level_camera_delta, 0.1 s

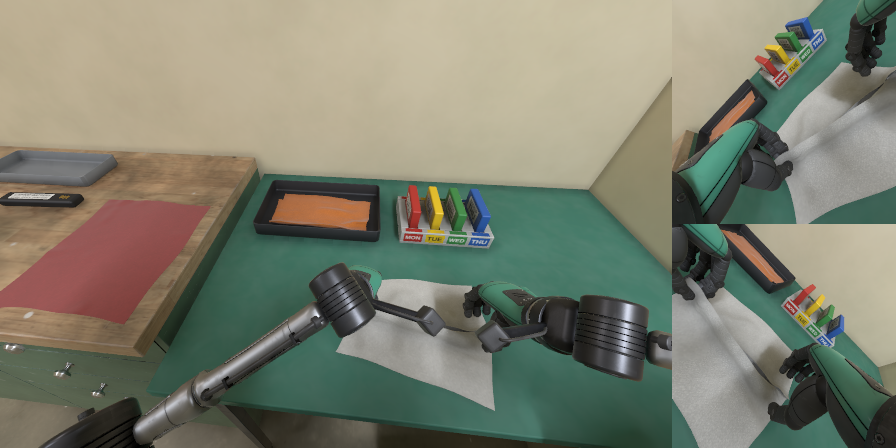R 248 461 233, 1 100 1, -7 -1 100, 46, tips 15 17 124, 21 77 125, 4 78 125, -12 78 121, -27 80 109. L 48 465 268, -1 100 1, -30 0 -95, 1, tips 16 -43 122, 21 -58 125, 4 -58 124, -13 -55 121, -28 -56 110. Base. Head 6 38. Camera 1351, -1 67 74, 100 1 0

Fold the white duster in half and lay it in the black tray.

R508510497501500500501t500500500i500500500m500500500r500500500l500500500 L500500500500500500499t501490496i500508497m500502499r500500500l500500500 B500500500 E500499
